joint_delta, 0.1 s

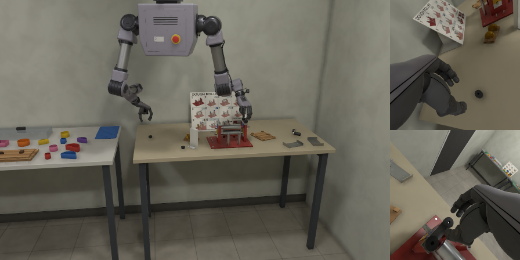R joints 2 12 81 -10 -113 144, 303 -434 187, 0 0 -100, -85 -52 0, 36, tips 15 22 124, 23 73 125, 5 72 125, -11 41 64, -27 38 58. L joints -21 11 103 41 -57 -56, 304 250 137, 0 0 -100, -68 73 0, 44, tips 15 -15 124, 23 -74 126, 5 -75 125, -11 -40 66, -27 -37 60. Torso joints 762. Base. Camera -1744 -383 822, 93 13 -34, 14 -99 0

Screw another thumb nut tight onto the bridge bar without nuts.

R463486573423518367499t500500501i500498500m500500500r500499502l500500501 L540456394505516388494t500496499i500504499m500505499r500500498l500500499 B500500500
